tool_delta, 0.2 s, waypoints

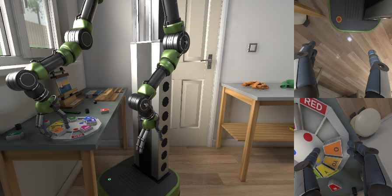R -404 316 626, 5 100 -7, -50 -3 -86, 69, tips 0 -68 145, 12 20 149, -12 17 148. L 17 423 704, 0 100 0, 74 0 68, 126, tips 0 75 145, 12 -74 147, -12 -74 147. Base. Camera 1089, 0 26 96, 100 1 0

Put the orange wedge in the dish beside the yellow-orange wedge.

R501500486500500500503t500500500i500503500m500505500 L500500500 B500500500
